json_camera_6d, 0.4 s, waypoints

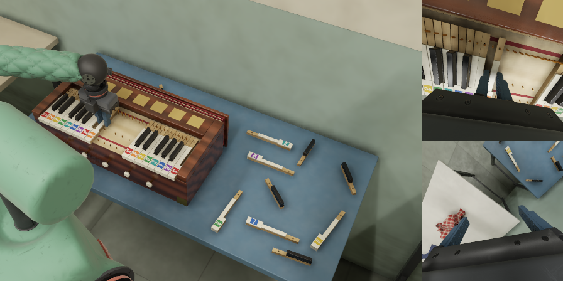R 548 58 1016, -1 65 76, -40 -70 59, 110. L -334 -62 1496, -1 65 76, 88 36 -30, 16. Camera 1243, 1 -65 -76
{"right": {"position": [0.548, 0.058, 1.016], "rotation": [-0.917, 0.296, -0.269, -0.400, -0.700, 0.592], "gripper": 0.110}, "left": {"position": [-0.334, -0.062, 1.496], "rotation": [0.466, -0.668, 0.580, 0.885, 0.359, -0.298], "gripper": 0.016}}

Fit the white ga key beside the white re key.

{"right": {"position": [0.548, 0.058, 1.016], "rotation": [-0.917, 0.296, -0.268, -0.399, -0.700, 0.593], "gripper": 0.110}, "left": {"position": [-0.334, -0.072, 1.484], "rotation": [0.466, -0.668, 0.580, 0.885, 0.359, -0.298], "gripper": 0.016}}
